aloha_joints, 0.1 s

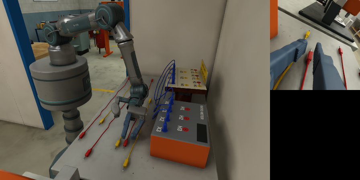R joints 30 70 92 -98 66 -28, 449 -497 45, -24 -91 -35, -97 19 16, 20. Torso joints 310. Base. Camera 503 -1032 532, -2 89 -46, 100 1 -2
[0.516, 1.220, 1.612, -1.709, 1.157, -0.490, 0.23, 0.310, 0.000, 0.000, 0.000]

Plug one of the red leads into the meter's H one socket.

[0.517, 1.226, 1.612, -1.713, 1.158, -0.485, 0.23, 0.310, 0.000, 0.000, 0.000]
